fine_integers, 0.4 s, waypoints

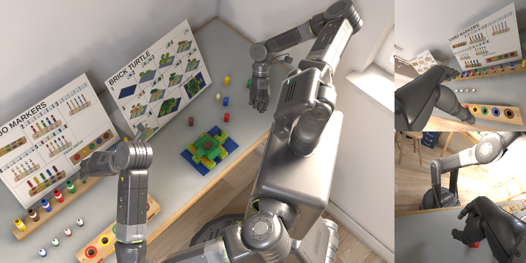R 123 -423 95, 1 1 -100, -36 93 0, 15, tips 15 26 125, 15 68 125, 7 43 74, -10 41 66, -21 39 60. L 469 135 336, 0 0 -100, -100 0 0, 96, tips 15 12 123, 21 -106 124, 4 -106 125, -13 -107 122, -28 -104 102. Base. Camera 92 596 1455, 14 -51 -85, -95 -32 4
12342,-42323,9476,-5769,30780,64,1485,1544,2552,12455,1512,6773,12531,668,4300,7364,-1017,4053,6552,-2134,3920,5960,46911,13487,33642,22213,-22206,-22,9600,1506,1198,12309,2108,-10566,12423,400,-10620,12530,-1253,-10689,12155,-2813,-10438,10221,0,0,0

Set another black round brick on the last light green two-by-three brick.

4882,-51679,7378,-12839,28705,42,1464,1557,2560,12456,1495,6724,12526,663,4311,7387,-1024,4046,6507,-2116,3873,5900,46887,13487,33641,22208,-22201,-22,9600,1506,1198,12309,2108,-10566,12423,400,-10620,12530,-1252,-10689,12155,-2813,-10438,10221,-14,3,0
